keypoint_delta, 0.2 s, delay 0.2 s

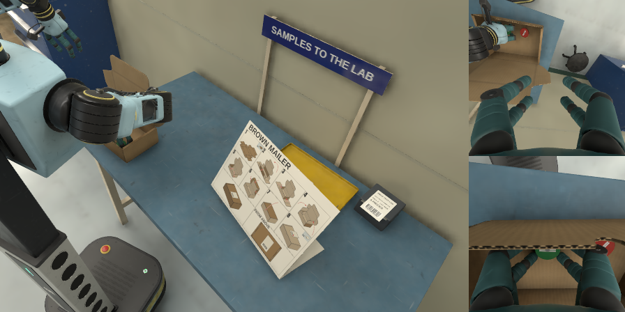R -411 935 905, 0 100 0, -77 0 64, 31, tips 19 -23 131, 19 23 131, -19 23 131, -19 -23 131. L -552 591 1033, 13 96 24, -86 -2 51, 46, tips 18 31 131, 19 -31 131, -19 -31 131, -19 31 131. Base. Camera 956, 4 73 68, 100 -6 0

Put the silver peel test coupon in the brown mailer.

R500448500497500503504500497t500500500i500500500m500500500r500500500 L500500500t500500501i500500500m500500500r500500500 B500500500
